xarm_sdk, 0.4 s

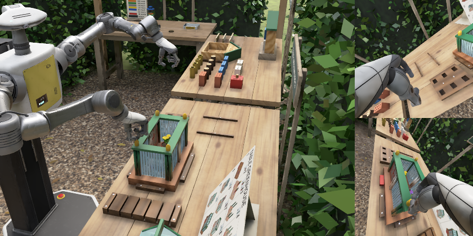R 598 -128 204, 0 1 -100, 63 78 1, 0, tips 18 43 122, 19 59 124, 7 47 80, -11 43 71. L 559 442 295, -2 -1 -100, -100 1 2, 20, tips 16 -26 122, 17 -76 124, 6 -47 80, -11 -43 71. Base. Camera 1064 -1183 926, -24 84 -48, 96 27 -1
right.set_servo_cartesian([597.9, -128.3, 203.7, 179.6, -0.2, 140.9])
right.set_gripper_position(0)
right.move_thumb(18.4, 42.9, 122.1)
right.move_index(19.5, 59.2, 124.1)
right.move_middle(7.1, 47.1, 80.0)
right.move_ring(-11.1, 43.4, 71.0)
left.set_servo_cartesian([559.4, 441.8, 295.3, 178.9, -0.7, -90.5])
left.set_gripper_position(160)
left.move_thumb(15.6, -25.5, 121.9)
left.move_index(17.1, -75.9, 123.5)
left.move_middle(6.5, -46.6, 80.1)
left.move_ring(-10.8, -43.5, 71.0)
base.move(0.0, 0.0, 0.0)

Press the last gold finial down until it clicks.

right.set_servo_cartesian([597.2, -128.7, 186.7, 179.7, -0.3, 140.9])
right.move_thumb(18.4, 47.8, 120.2)
right.move_index(19.6, 55.0, 121.2)
right.move_middle(7.1, 47.2, 77.1)
right.move_ring(-11.1, 43.4, 68.0)
left.set_servo_cartesian([559.0, 442.0, 295.4, 178.9, -0.7, -90.5])
left.set_gripper_position(161)
left.move_thumb(15.6, -25.4, 122.0)
left.move_index(16.8, -76.0, 123.5)
left.move_middle(6.5, -46.6, 80.2)
left.move_ring(-10.8, -43.7, 71.1)
base.move(0.1, 0.0, 0.0)
